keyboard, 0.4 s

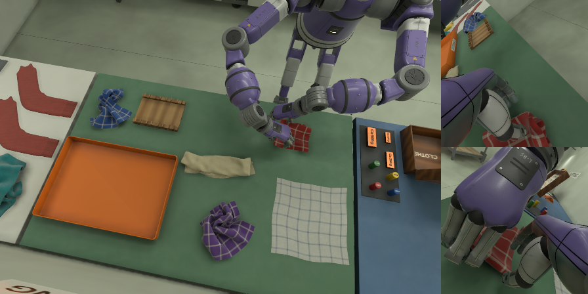R 257 925 415, 15 99 -3, 97 -15 -18, 43, tips 15 18 124, 21 76 126, 4 76 125, -12 76 122. L 275 925 501, 15 99 -3, 97 -15 -18, 43, tips 15 -18 124, 21 -76 125, 4 -76 125, -13 -76 121. Base. Camera 971, 2 93 38, 100 -2 0

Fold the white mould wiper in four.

R> a5 r26 e2 j3 L> d8 r26 s1 q3 j3
